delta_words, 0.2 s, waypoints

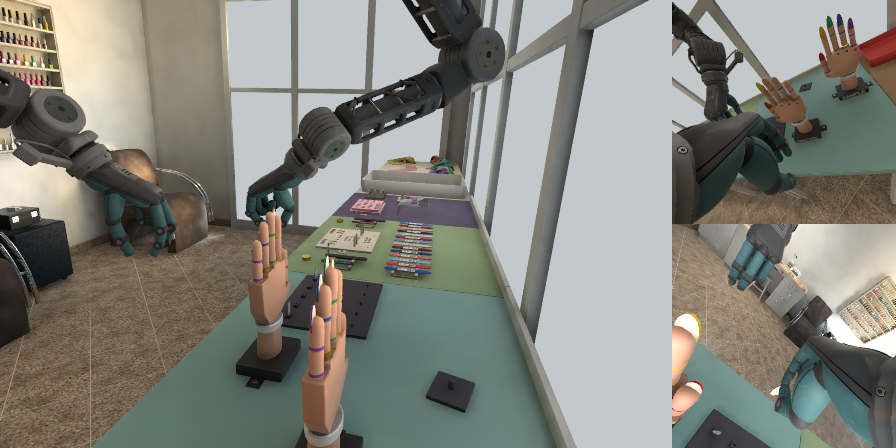R -127 232 750, -2 98 17, -97 -6 22, 0, tips 18 38 106, 19 51 107, 7 44 67, -10 40 59. L -307 221 598, 2 100 1, -98 2 -21, 24, tips 15 -27 124, 24 -67 125, 6 -67 125, -10 -40 66. Camera 425, 1 28 96, 100 -2 0

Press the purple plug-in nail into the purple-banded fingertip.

R left 17 up 40 near 52 tipaway 0t501505497i501494496m500500498r500501498 L near 1 tipaway 0 open 1t500500500i501500500m500499500r500500499
